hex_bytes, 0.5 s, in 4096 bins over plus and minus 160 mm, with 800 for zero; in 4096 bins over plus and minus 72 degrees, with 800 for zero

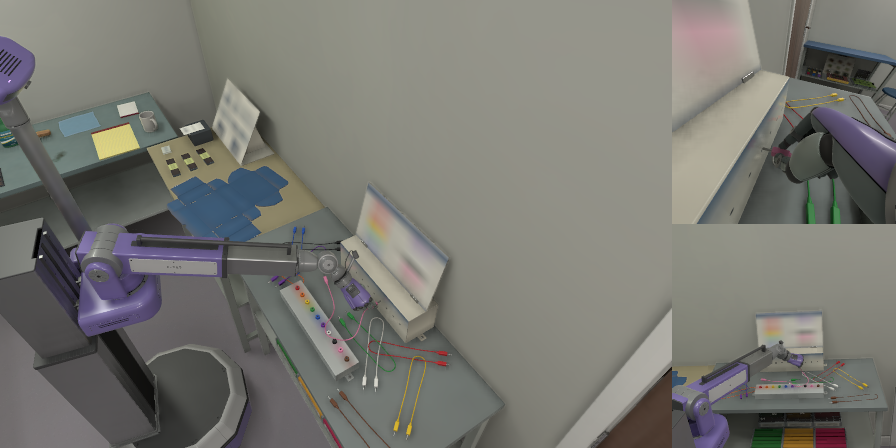R 88 1312 943, 43 87 23, 48 0 -88, 0, tips 15 44 121, 16 66 123, 7 33 70, -8 29 64, -17 31 56. Base. Camera 1392, -2 70 71, 100 3 0

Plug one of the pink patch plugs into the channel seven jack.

7D88037E8800800800FFF800800800800800800800800800800800800800800800800800800
